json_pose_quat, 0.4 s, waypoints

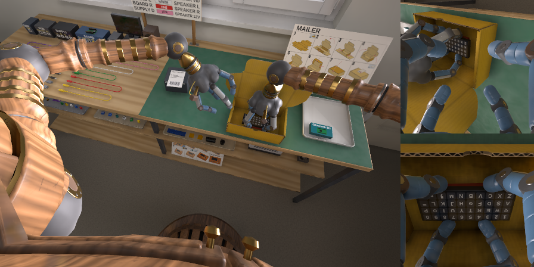R 675 -104 798, 0 1 -100, 72 69 0, 74, tips 0 -50 177, 47 -4 177, -4 43 177, -44 3 177. L 637 69 927, 1 -63 -78, -72 54 -45, 85, tips 0 52 179, 52 0 179, 0 -52 179, -53 0 179. Base. Camera 104 19 1542, 50 14 -86, 26 -97 0
{"right": {"position": [0.675, -0.104, 0.798], "rotation": [0.001, -0.392, -0.920, -0.002], "gripper": 0.074, "thumb": [0.000, -0.050, 0.177], "index": [0.047, -0.004, 0.177], "middle": [-0.004, 0.043, 0.177], "ring": [-0.044, 0.003, 0.177]}, "left": {"position": [0.637, 0.069, 0.927], "rotation": [0.123, 0.368, -0.868, 0.310], "gripper": 0.085, "thumb": [0.000, 0.052, 0.179], "index": [0.052, 0.000, 0.179], "middle": [0.000, -0.052, 0.179], "ring": [-0.053, 0.000, 0.179]}, "base": [0.000, 0.000, 0.000]}

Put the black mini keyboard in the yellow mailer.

{"right": {"position": [0.675, -0.104, 0.796], "rotation": [0.001, -0.392, -0.920, -0.003], "gripper": 0.079, "thumb": [0.000, -0.052, 0.178], "index": [0.049, -0.004, 0.177], "middle": [-0.004, 0.046, 0.177], "ring": [-0.047, 0.003, 0.178]}, "left": {"rotation": [0.124, 0.369, -0.867, 0.311], "thumb": [0.000, 0.053, 0.179], "ring": [-0.053, 0.001, 0.179]}, "base": [0.000, 0.000, 0.001]}
